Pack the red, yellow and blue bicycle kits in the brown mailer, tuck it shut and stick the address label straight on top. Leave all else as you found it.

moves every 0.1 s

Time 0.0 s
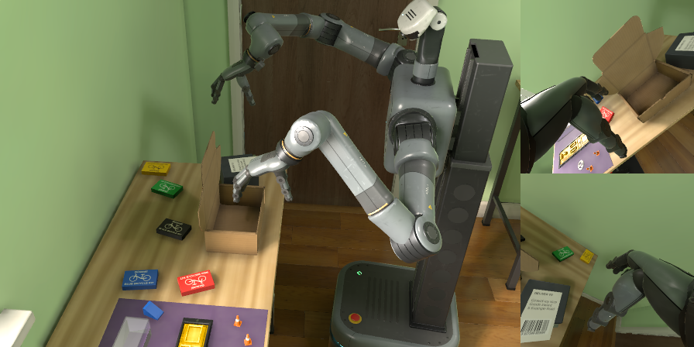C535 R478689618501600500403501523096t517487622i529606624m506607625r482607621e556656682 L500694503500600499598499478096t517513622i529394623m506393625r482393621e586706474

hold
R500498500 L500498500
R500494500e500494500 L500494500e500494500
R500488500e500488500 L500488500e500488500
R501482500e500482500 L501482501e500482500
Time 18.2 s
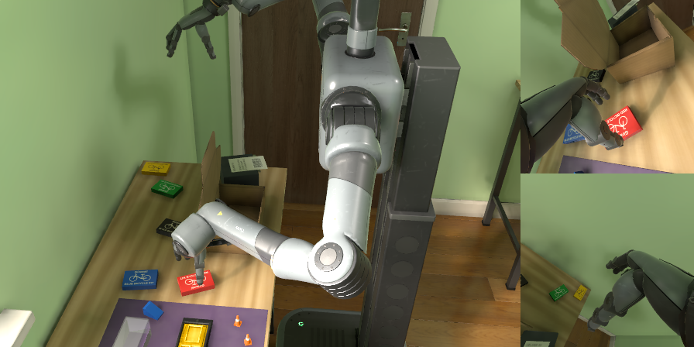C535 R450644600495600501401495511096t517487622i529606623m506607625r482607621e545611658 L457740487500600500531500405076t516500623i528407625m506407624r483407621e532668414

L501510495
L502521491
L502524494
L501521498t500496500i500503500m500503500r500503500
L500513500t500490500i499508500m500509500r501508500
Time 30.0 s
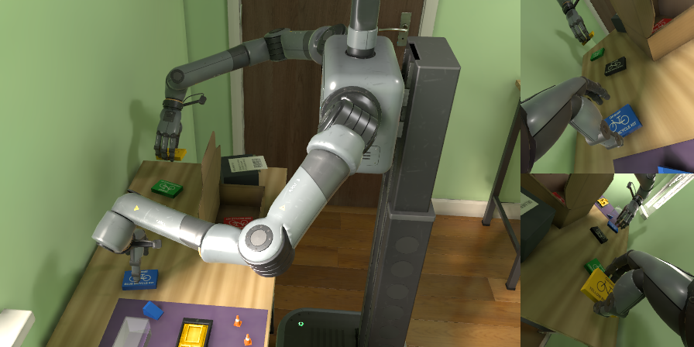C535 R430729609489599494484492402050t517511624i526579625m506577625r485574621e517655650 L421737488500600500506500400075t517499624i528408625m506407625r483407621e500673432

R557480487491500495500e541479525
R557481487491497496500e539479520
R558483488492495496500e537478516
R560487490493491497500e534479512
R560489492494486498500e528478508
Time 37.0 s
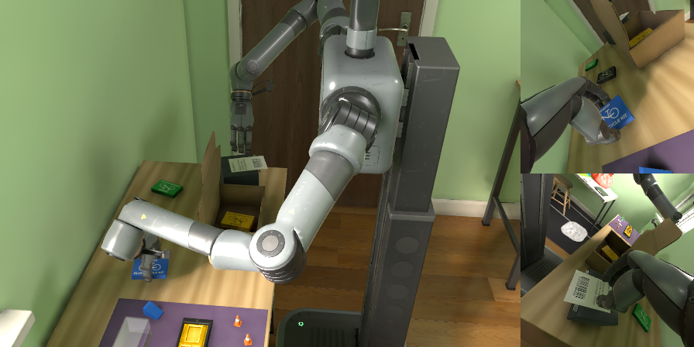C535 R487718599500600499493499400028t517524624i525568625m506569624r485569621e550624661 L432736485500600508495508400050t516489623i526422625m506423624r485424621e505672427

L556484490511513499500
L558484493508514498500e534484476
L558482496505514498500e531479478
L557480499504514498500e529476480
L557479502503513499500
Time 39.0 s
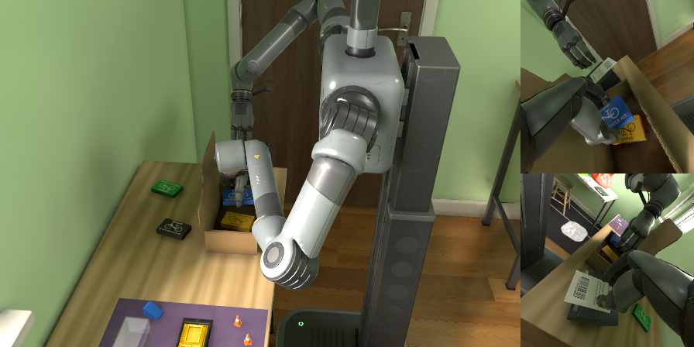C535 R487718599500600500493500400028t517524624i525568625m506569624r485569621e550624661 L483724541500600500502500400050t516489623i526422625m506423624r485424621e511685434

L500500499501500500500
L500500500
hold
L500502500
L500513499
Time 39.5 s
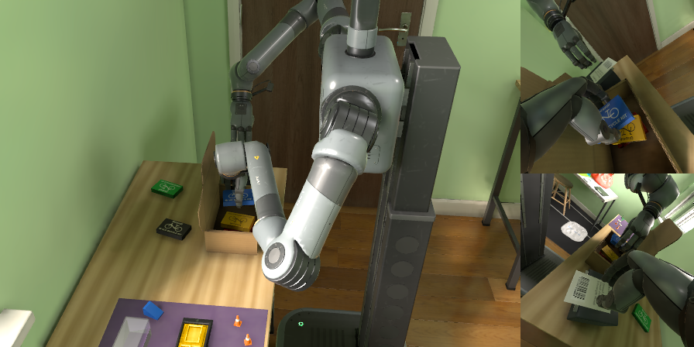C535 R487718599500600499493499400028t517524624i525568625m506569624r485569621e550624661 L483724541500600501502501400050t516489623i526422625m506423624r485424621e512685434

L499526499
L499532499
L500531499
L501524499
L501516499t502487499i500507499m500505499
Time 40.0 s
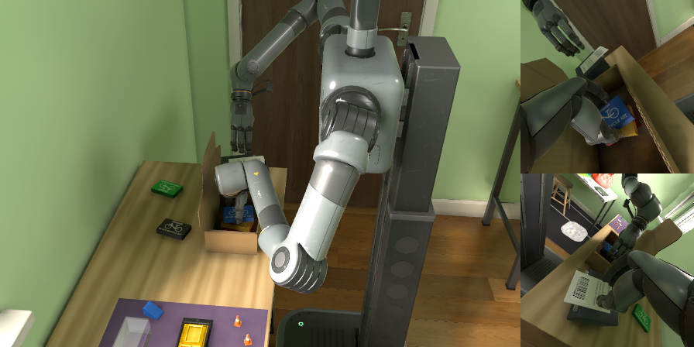C535 R487718599500600499493500400028t517524624i525568625m506569624r485569621e550624661 L483738541500600500501500400050t516489623i526422625m506423624r485424621e516688435

L500508500t500496500i500502500m500502500r500501500
Lt500501500i500499500m500499500r500499500
L500500500i500499500m500498500r500498500
Lt500501500i500498500m500498500r500497500
Lt500502500i500498500m500498500r500497500
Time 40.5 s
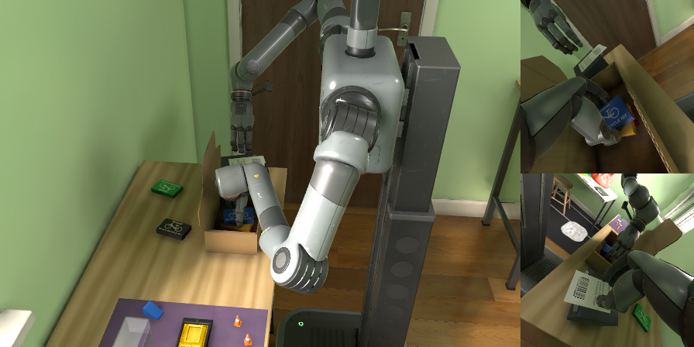C535 R487718599500600500493500400028t517524624i525568625m506569624r485569621e550624661 L483741541500600501501501400055t517492623i527420625m506421625r485421621e516689435

Lt500505500i501493500m500493500r499493500
Lt500506500i501491500m500490500r499490500
Lt500503500
hold
hold
Lr500499500
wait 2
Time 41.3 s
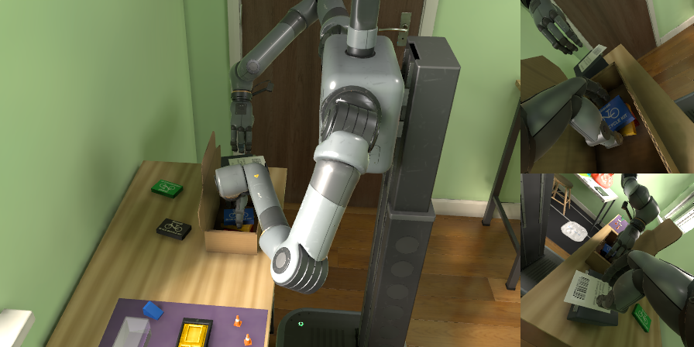C535 R487718599500600500493500400028t517524624i525568625m506569624r485569621e550624661 L483741541500600501501501400069t517496623i527411625m506411625r484411621e516689435

L500491500
L500481500
L501471500
L503465500
L503468499
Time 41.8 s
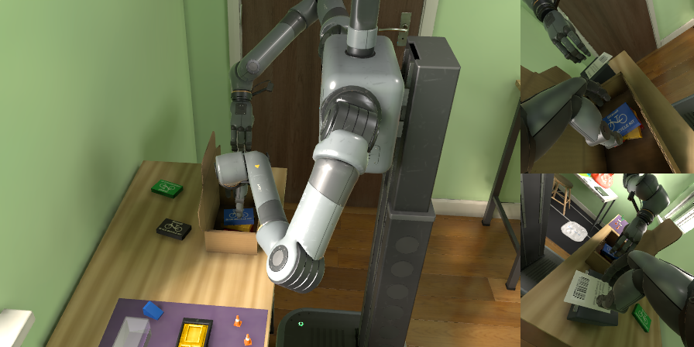C535 R487718599500600500493500400028t517524624i525568625m506569624r485569621e550624661 L483729541500600501502501400069t517496623i527411625m506411625r484410621e514686433

L502476499
L501487500
hold
hold
hold
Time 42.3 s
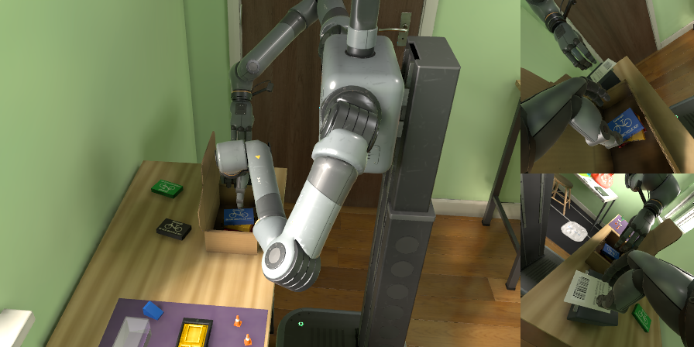C535 R487718599500600499493499400028t517524624i525568625m506569624r485569621e550624661 L484723540500600500502500400069t517496623i527411625m506411625r484410621e512684433

B497500500
B487500500
B473500500
B460500500
B450500500
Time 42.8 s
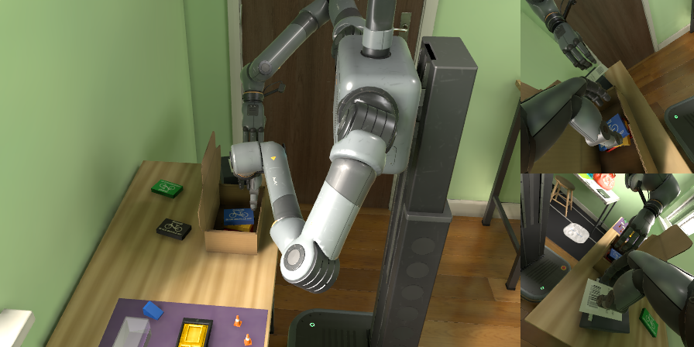C535 R499719597501600499493499400028t517524624i525568625m506569624r485569621e560624660 L496723539500600500502500400069t517496623i527411625m506411625r484410621e522684432

B443500500
B438500500
B439500500
B443500500
B451500500
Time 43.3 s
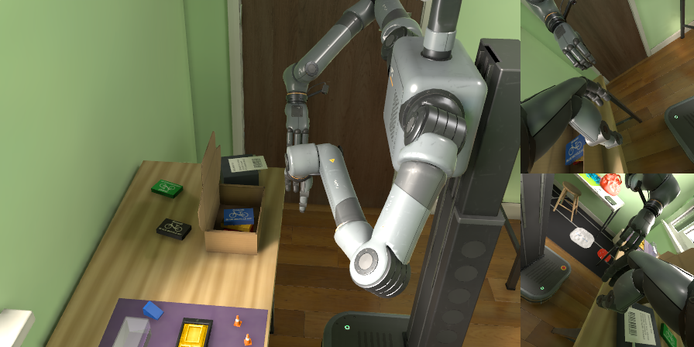C535 R532718594500600500493500400028t517524624i525568625m506569624r485569621e592624657 L528723536500600501502501400069t517496623i527411625m506411625r484410621e554684428

B461500500
B474500500
B488500500
hold
hold
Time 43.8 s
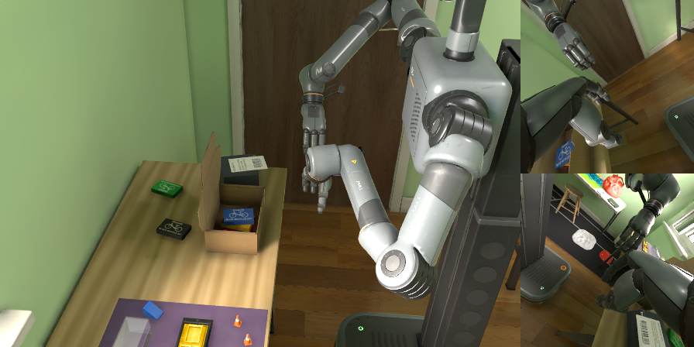C535 R541718593500600500493500400028t517524624i525568625m506569624r485569621e604624656 L537723535500600501502501400069t517496623i527411625m506411625r484410621e566684427

hold
hold
hold
hold
hold
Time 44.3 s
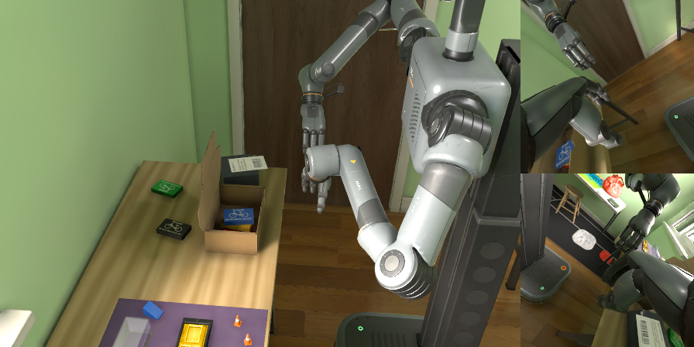C535 R541718593500600500493500400028t517524624i525568625m506569624r485569621e604624656 L537723535500600501502501400069t517496623i527411625m506411625r484410621e566684427

R490498502500505500500 L491497496501495500500t500498500i500501500m500501500r500501500
R481496504499510501500 L482492492501490501500t500496500i500503500m500503500r500503500
R470493505499516501500 L471488487502484502500i500502500m500501500
R460491507499521501500 L462484482503478503500t500491500i500505500m500502500r500505500
R451489509498525502500 L455482479503474503500t500496500m500505500
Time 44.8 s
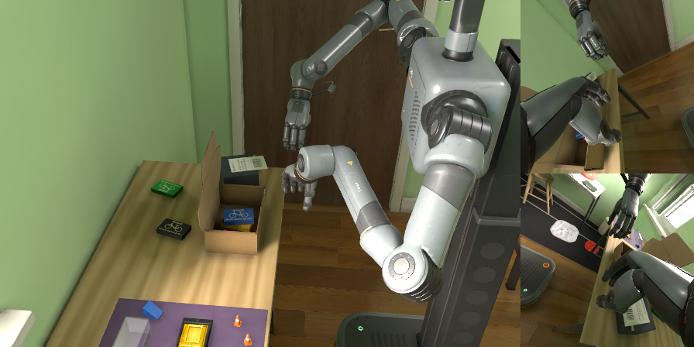C535 R526715596499600498466498406028t517524624i525568625m506569624r485569621e602626656 L523717528496600504529505404059t517490623i527415625m506413625r484415621e568683424

R446488510498528502500 L451480478503472503500t500496500m500502500r501506500
R445488510498529502500 L449479477503471504500t500499500i500502500m500502500r500502500
R445488511498529503500 L449479477503470504500t500496500i500505500m500505500r500505500
R445488511498529503500 L449479478503471504500t500496500r500505500
R445488509498530503500 L449479478504471504500t500496500i500505500m500505500r500505500
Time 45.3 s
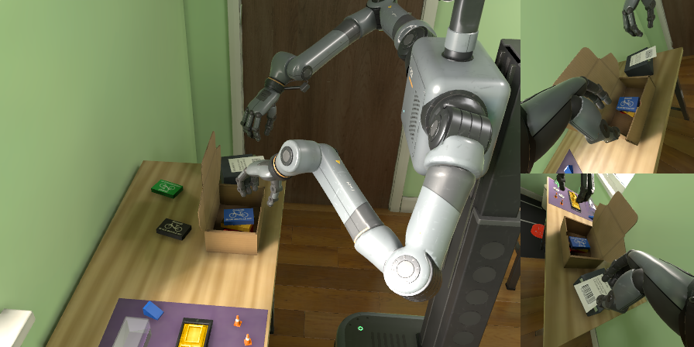C535 R496709602494600496423493437028t517524624i525568625m506569624r485569621e594633656 L495705516487599506574514434048t517485623i526421625m506420625r485422621e569685426

R447488505499530503500 L449479478504471504500t500496500i500505500m500505500r500505500
R452488499499529503500 L449480478503470504500t500496500i500505500m500505500r500505500
R459487488499529503500e474530490 L449480479503470504500i500505500m500505500r500505500
R465487478499529504500e471532486 L450482482503471503500t500496500i500505500m500505500r500505500
R473487468500528504500e467532481 L456489488502474501500t500496500i500504500m500505500
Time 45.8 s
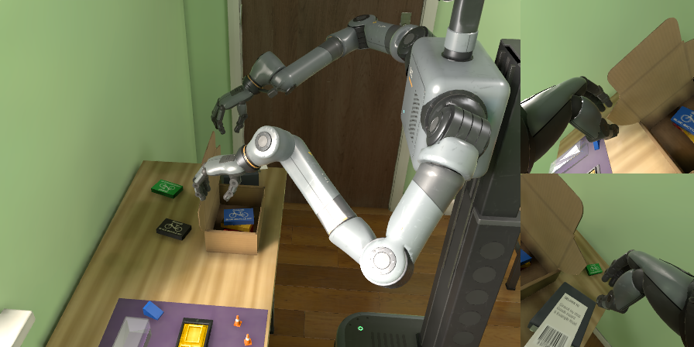C535 R475703598489599498403489480028t517524624i525568625m506569624r485569621e581647651 L471696506479598504595521477036t517480623i526428625m506427625r485429621e560688436

R481487461500526504500e465531476 L465496495501478499500t500496500
R487488458501524504500e464525473 L477503503500485498500t500499500m500501500
R491490460501521503500 L486507508499490497500t500494499i500504499m500502499
R495492469501515502500 L494505506t500499500i500501500m500501500
R497494479500510502500 Lt500494499i500503500m500502500
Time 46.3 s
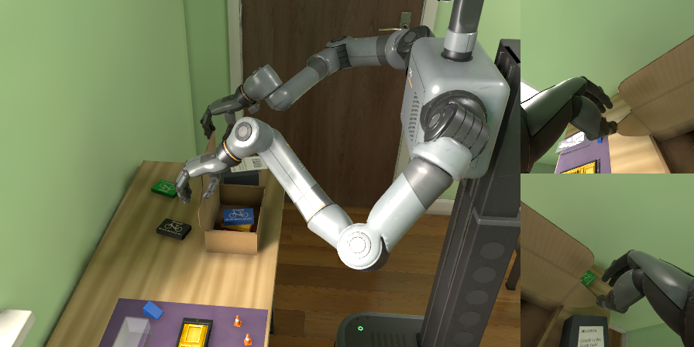C535 R467697578484599504404483521028t517524624i525568625m506569624r485569621e563659637 L459697507483599499598517503027t517475623i525432624m506431624r485431621e550688447

R499497490 L501500501500500500500t500501500i500498500m500500501
Li500498500m500499500
Lm500499500
hold
R500502500 L500502500
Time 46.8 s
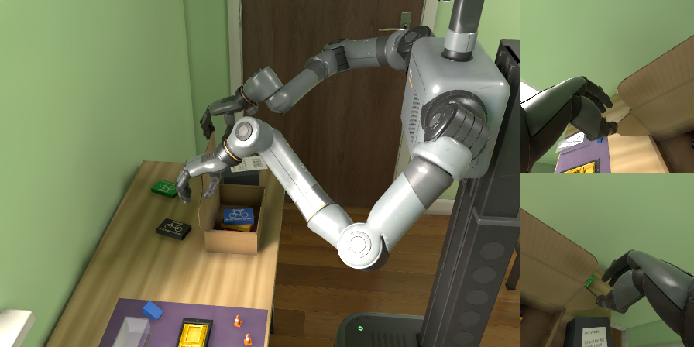C535 R467697576483598504404483524028t517524624i525568625m506569624r485569621e561661635 L459697507483599499598517503028t517475623i526431624m506431625r485431621e550688447

R500508500 L500508499
R500515500t500503500i500497500m500498500r500498500 L500515499t500499500i500502500m500503500r500503500
R500520501t500505500i500495500m500495500r500496500 L500520500t500496500i500504500m500505500r500505500
R500521501t500505500i500495500r500496500 L500521501m500505500r500505500
R500519501t500505500i499495500m500495500r500496500 L500519500i500504500m500505500r500505500
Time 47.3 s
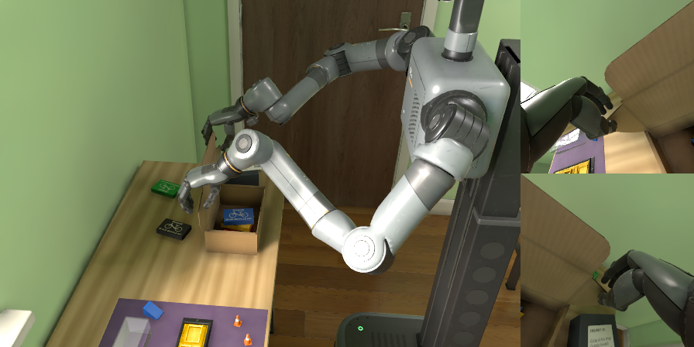C535 R467706577483599504404483524018t517529624i525564625m506565624r486565621e562664635 L459706507483599499598517503021t517472623i525434624m506436625r486436621e553690447

R500515500t500505500i499495500m500495500r500496500 L500515500t500497501i500504500m500505500r500505500
Rt500505500i499494500m500495500r500496500 L500509500i500504500m500505500r500505500
R500502500t500505500i499494500m500495500r500496500 Lt500496500i500504500m500505500r500506500
Rt500505500i499494500m500495500r500496500 Lt500495500i500504500m500505500r500506500
R500500500500501500500t500506500i499494500m500495500r500496500 Lt500494500i500504500m500506500r501506500
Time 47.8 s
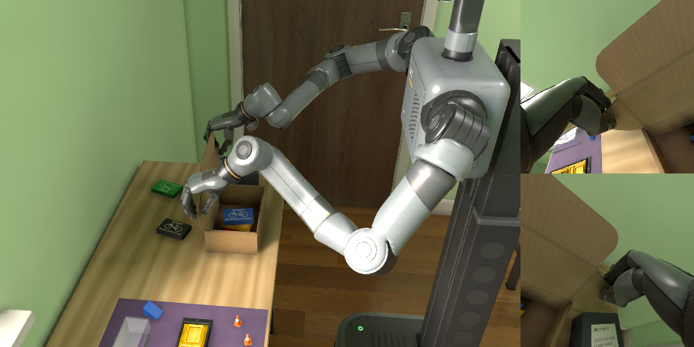C535 R467709577483599504404483524005t517536624i524556625m506558625r486560621e562666634 L459709507483598499598517503010t517468624i525440625m506443625r487444621e554691447

R501500500500503499500t500506500m500495500r500496500 L501499499500498499500t500495500i500504500m500506500r500505500
R502499500499505497500t500503499i500497499m500499500r501494500 L502499499500495497500t500494500i500505500
R503500500498509494500t501509496i500495497m500498498r501491500 L502500500501491494500t500499499i500505500m500501499
R504500499498512493500t501515494i499492496m500496497e490499491 L503500500501488492500i500505500m500500499
R505500499497514492500t502516493i499492496e489499489 L505500500501486491500t501492498i500502499m500504498r500504500
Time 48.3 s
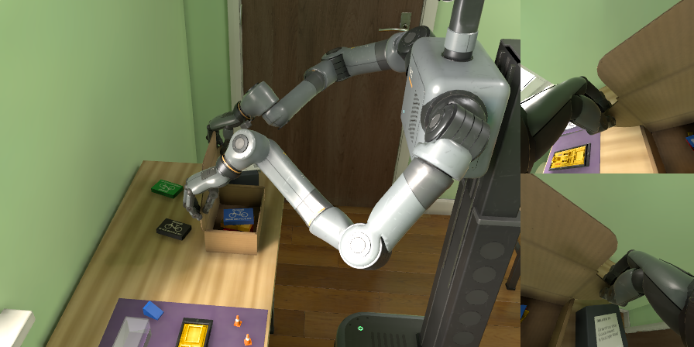C535 R469709576492600503408492539000t516539623i524552624m506556624r487550621e560666631 L461709507492600499598508518002t517465624i524447625m506445625r487449621e552691451

R505500498496516491500t502515494m500495498r500499500e489501487 L506500500502484490500t501486497i500504498m500506498
R506500498495517491500 L506500501503483490500t502482494i500505497m500508497
R506499497495517491500t503515495m500494498 L506500502503483490500m500509496
R506499496495517492500 L506500503504483491500m500510495
R505499495495517493500 L506500503504483493500i500505498
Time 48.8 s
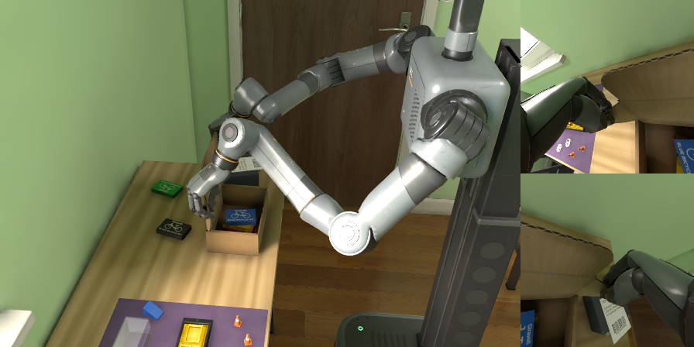C535 R472709575508599494425510565000t516539623i524552624m506557625r487549621e555668624 L464709507509599505588489547000t516462623i524448624m506445625r487452621e548691462

R505500494494517494500 L506500504504483493500i500506498m500510496
R505500493494518495500 L506500505505482493500
R505500493493520495500 L506501506506480493500
R505500492492520495500e495505488 L506501507506480494500e495497513
R505501491492518496500e496504490 L506501508507482495500e485486487
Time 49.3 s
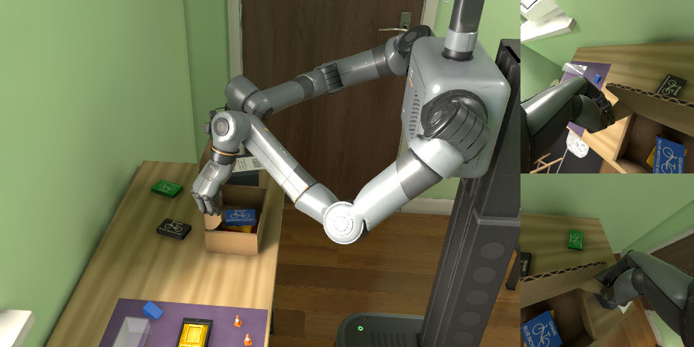C535 R475709572513597478453525585000t517539623i524553624m506556624r487548621e552671618 L468709510517597519564475573000t517462623i524447624m506448625r487453621e546690471

R504501490493517497500e496501493 L505502508507483495500i499508496m500506497e478473466
R503501489493515497500e495497496 L505502506506485495500e481475473
R502501489493513498500e496495498 L505502507506486495500i499508497m500505498e489484487
R502502490493513499500e498499498 L505502510507487496500e496494496
R502502490493512501500m500498499 L505503511507488499500e501500499
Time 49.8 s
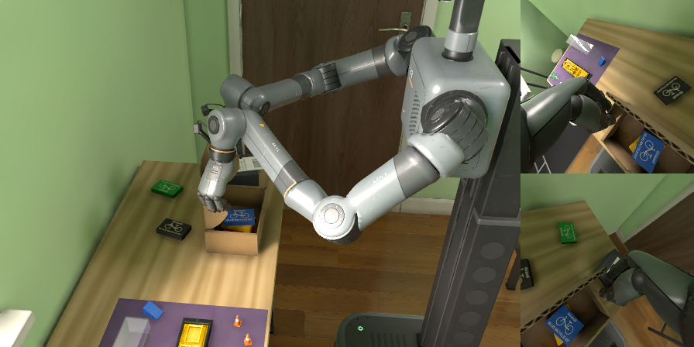C535 R477709567508593464479537591000t518539624i524555625m506554624r487549621e550670616 L471709514515593533540463584000t518463624i524445624m506448625r487452621e538681461

R505504489495511505500 L508505510506490504500e508508497
R509506488497509510500 L511507508505492508500
R513509490499505514500 L515509506505495513500
R515511493500502517500 L517512505504497517500t499483494m500503498
R515513494500500519500 L517514504504500518500
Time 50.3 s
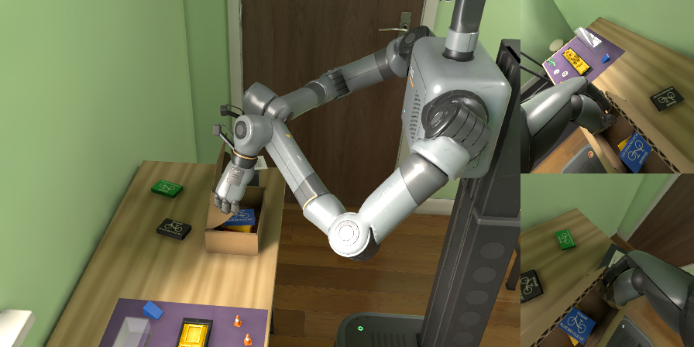C535 R482712564481591464482533593000t519538624i524556625m506553623r487549621e557677619 L477712515489591539537467587000t519463624i524444625m506449624r487452621e546687455

R514515495500500519500 L516515503504502518500
R514516495501501519500 L514517501505503517500
R514517496502503519500t500515494i499488496m500501500 L513518500507503516500
R513517497502505518500 L512518499507504516500e532507473
R512516498501506517500e524521497 L511517498507505515500t498483494m500503499
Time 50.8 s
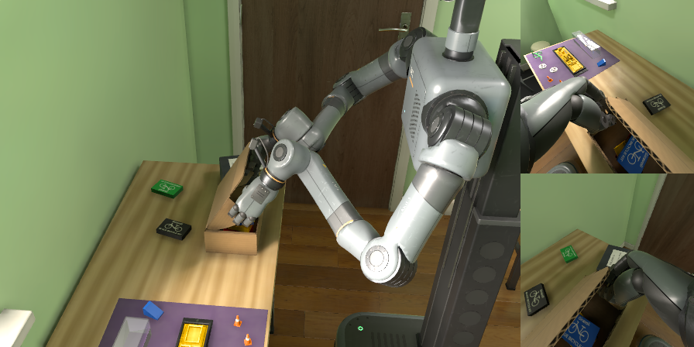C535 R488718564452582470480522595000t519539623i524556625m506554623r487549621e569684625 L482718515464581546547473584001t519464624i524444625m506448624r487452621e562694443

R509515499501507515500e526526490 L508516497507505513500
R508513500501508513500e523524486 L506514497506505510500t498487496i499508497m500503499
R506510499501508511500t501514495m500498499e519520486 L505511497506505508500t500495498i500502499m500501499
R504508499501506509500e516517486 L504509499505505506500t501499499i500499500m500500499
R502504499501503505500e510510491 L502506500504504503500t501499500i500498501m500499500r500498500
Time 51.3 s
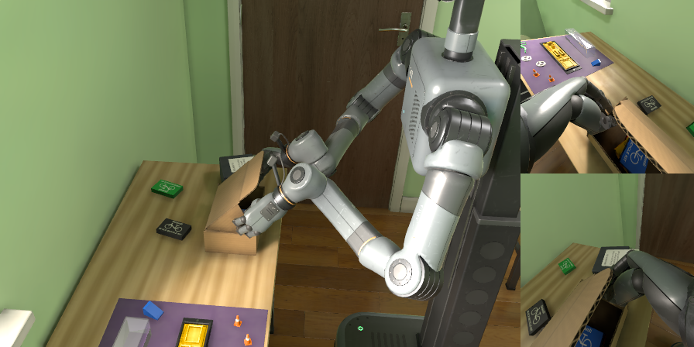C535 R491724564431570481489516598000t517539623i524554625m506554623r487549621e580696618 L485723513453569555557476579005t518467624i524444624m506446625r487452621e573694434

L501503500502502501500t501500500i500498500m500499500r500497500
Lt500501500i500498500m500498500r500497500
L500501501t500503499i501494500m500493500r499493500
Lt499508499i501490500m500487500r499485501
R500501500 Lt498505499i501490499m500487499r499487500
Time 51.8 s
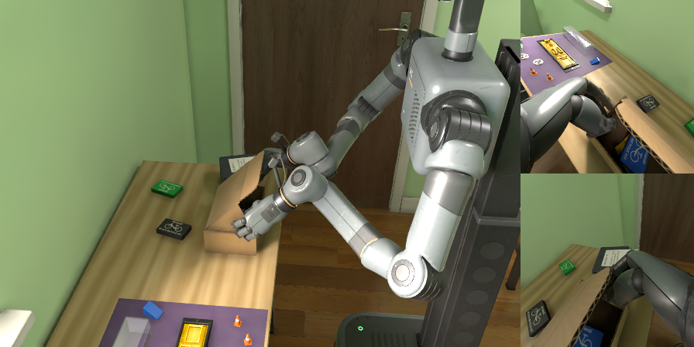C535 R492724564430569482490516598000t517539623i524554625m506554623r487549621e581696617 L485724513454568557558475577021t518472624i525435625m506436625r486440622e574694433

Li500496500m500494500r499491500
Rt501514495m500499500r500499499 Li500501500m500500501
Rt501513495i499491497 Lt500499500m500502500
Rt501512496i499492497 Lt500501500i500499500m500499500r500497500
Rt501511496r500499500 L506494500t500503500i500497500m500497500r500496500
L513486501t500501500i500499500m500499500r500499500
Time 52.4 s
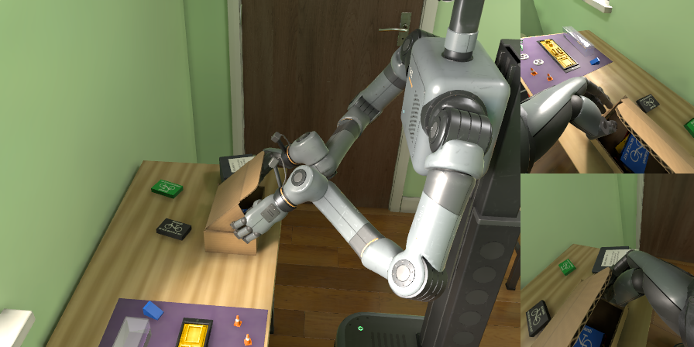C535 R492724564430569482490516598000t517538623i524554625m506554624r487549620e581696617 L486723513454568557559475577026t517474623i525432625m506432625r486432621e575694433

L511480497496503499500m500501500
Rt501511496m500500501 L503477489490508498500r500502500
L492477482484512497500t500498500i500502500m500502500r500504500e480476482
L483478478480515497500t500496500m500501500r500505500e473469482
Rm500499499 L477477480479518497500t500498500i500503500m500503500
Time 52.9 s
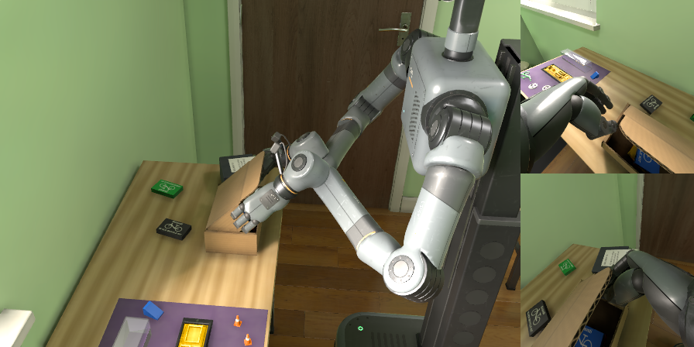C535 R492724564430569482490516598000t517538623i524554625m506555625r487548621e581696617 L486712506465581548570489571023t517473623i525433625m506433625r486436621e568685426

Rt501510497i499493498 L476478487480520497500t500496500i500505500m500505500r500504500
L475480502484523498500m500505500
L474483517489526498500t500496500i500504500m500504500
L478490531493528497500t499500500i500501500m500501500
L484498541494528497500t500496499i500503499m500502499
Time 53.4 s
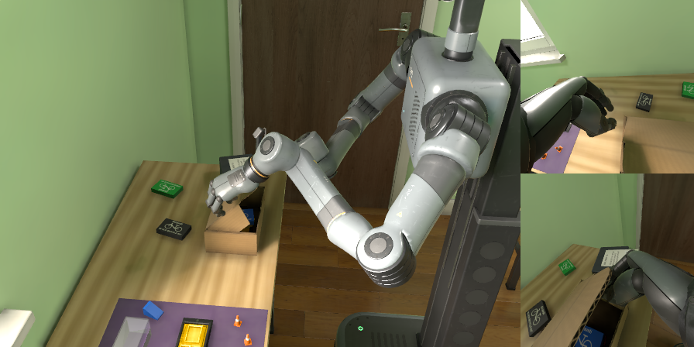C535 R492724564430569482490515598000t517538624i524554625m506555624r487548621e581696617 L474703510488593535594500535013t517468623i525439625m506439625r486439621e553673426

L491505548494528496500t500498500i500501500m500501500e469492524
L496510552493526496500t500498500i500502500m500501500e469493529
L500513548494522497500t500495499i500503500m500502500
L504514541495518497500t500501500i500499500m500499500
L508514529497511498500i500499500m500499500
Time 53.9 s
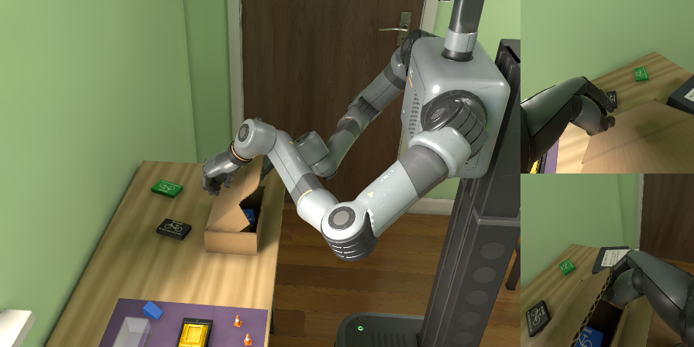C535 R492724564430569482490516598000t517538624i524553625m506555624r487548621e581696617 L473708534508597524599494491006t517464623i525442624m506441624r486440621e539670441

L511512518499505499500t500502501m500499500
L509508508t500501501
L504503503
hold
L500501500
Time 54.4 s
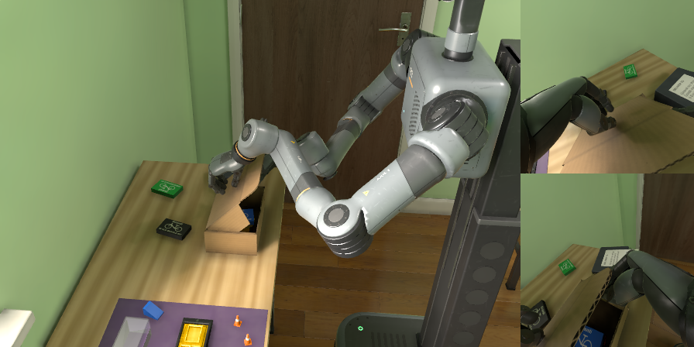C535 R492724564430569482490516598000t517538624i524553625m506555624r487548621e581696617 L476712539510597523599493487010t517467624i525440624m506440624r486440621e539672444

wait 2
Rt500507498i500495498
Rt500502500i500499500m500499500
Rt500499500i500501500m500501500r500501500
Rt500499500i500501500m500502500r500502500
Rt500498500i500502500m500503500r500503500
Rt500497500i500502500m500503500r500503500
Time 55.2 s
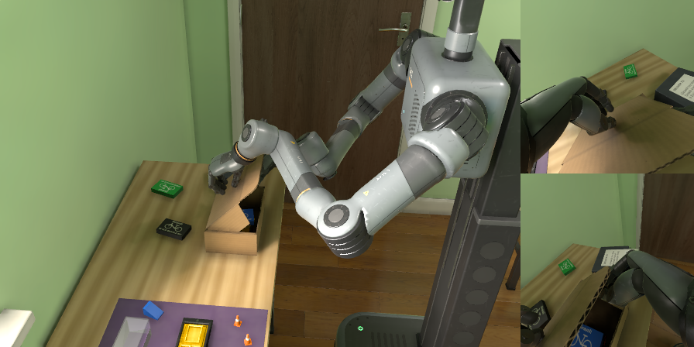C535 R492724564430569482490516598004t517536624i524556625m506557624r487550621e581696617 L476712539510597523599493487010t517467624i525440624m506440624r486440621e539672444

Rt500494499i501509499m500507500r499509500
Rt500493499i501510499m500507500r499510500
Rt500495500i501507500r499511500 L500500500
Ri500503500r499508500
R503499499t500497500i500503500m500504500r499507500
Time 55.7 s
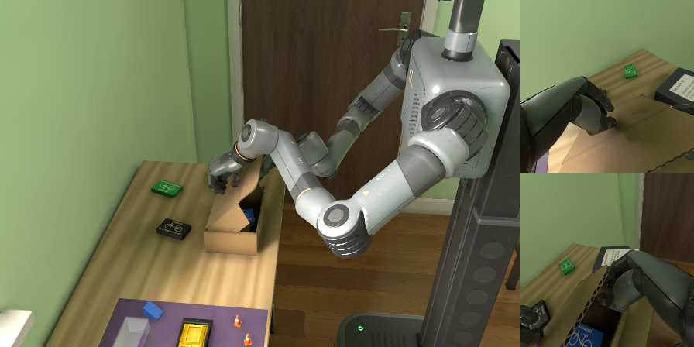C535 R492724564430569482489516598020t517528624i525565625m506564624r486564620e581696617 L476712539510597523599493487010t517466624i525440624m506440624r486440621e539672444

R511496497t500497500i500503500r500505501e511507495
R521495494m500503501e521513491
R532497491501500500500t500498500i500502500m500502501r500502500e530516488
R537503486504498500500e534517483
R534516477507496500500e534518475
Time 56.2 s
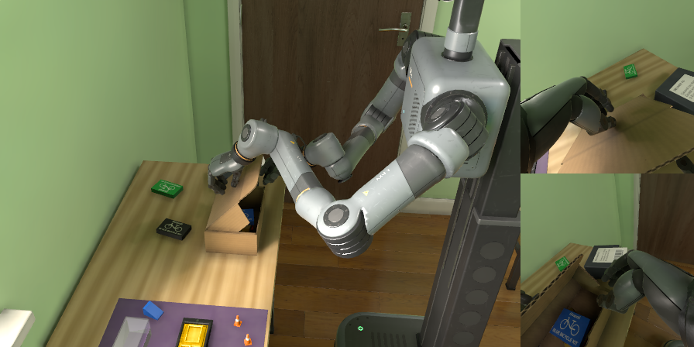C535 R502723561430570482489514598027t517525624i525569625m506569625r485569621e593703612 L476712539510597523599493487010t517466624i525440624m506440624r486440621e539672444

R526528473509495500500e533517469 Lt499501499
R513537480507496500500e531513469
R501537490e519507479
R491524498e502502490
R486511501 L501502501499501500500t500502501
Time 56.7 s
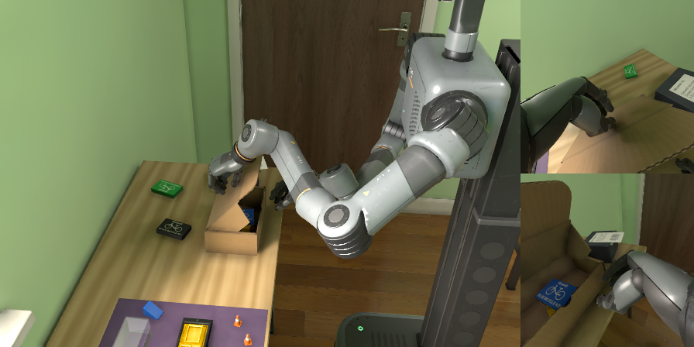C535 R510739552432572486483504598028t517525623i526569625m506569625r485569621e605708600 L476712539510597523599493487009t517466623i525440624m506440624r486440621e539672444

R490503501 L505506501496501498500t500502501
L509511501492501495500
L511516501489501494500t500503501
L511517501488501494500
R500500501 L508514501490501495500
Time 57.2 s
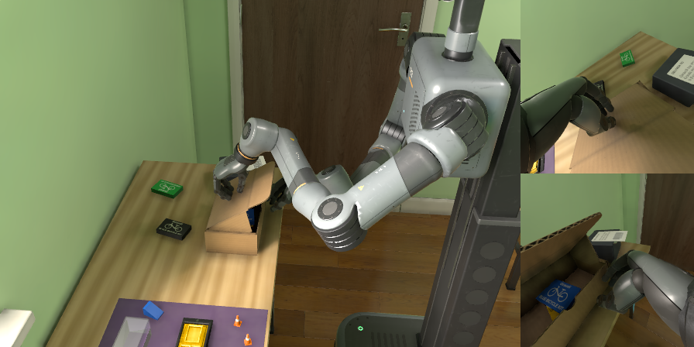C535 R507740552432571485483504598028t517525623i526569625m506569625r485569621e603708599 L481718539518598508598483487009t517466623i525440624m506440624r486440621e536671449

L505509500493500496500t499503501
L503505500497500498500
hold
Lt499503501
hold
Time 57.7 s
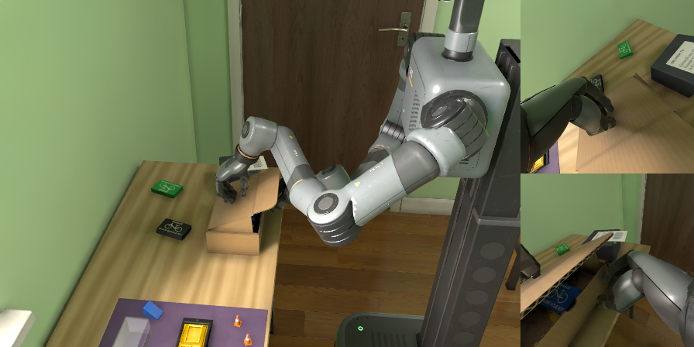C535 R507740552432572485483504598027t517525623i526569625m506569625r485569621e603708599 L482720539521598503597479488009t517466623i525440624m506440624r486440621e535671451

R502500504 Lt499504501
R507499515
R512495526501498499500
R516488531504492498500
R517480528507486497500e517483544 Lt500502501
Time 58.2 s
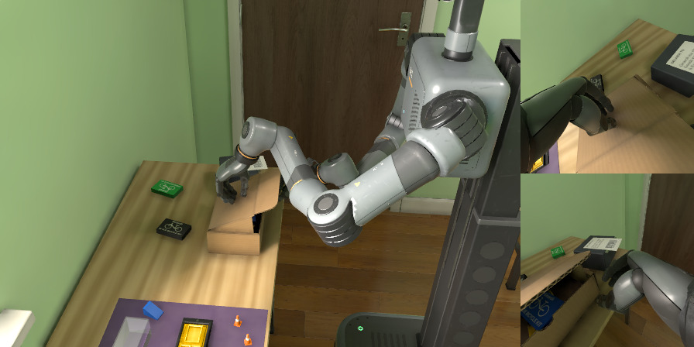C535 R512737562434573483478502598027t517525623i526569625m506569625r485569621e610706609 L482720539521598503597479488011t516468624i525440624m506440624r486440621e535671451

R514472519509479496500e509478547 L500500500
R507468515511474495500e503473548 L500502500499500500500
R495469518510472495500e497466550 L503508500498500500500t500501500
R482473525509471495500e492457551 L505513501497499500500
R470479531507471497500e489448550 L505515501497499501500t500500499
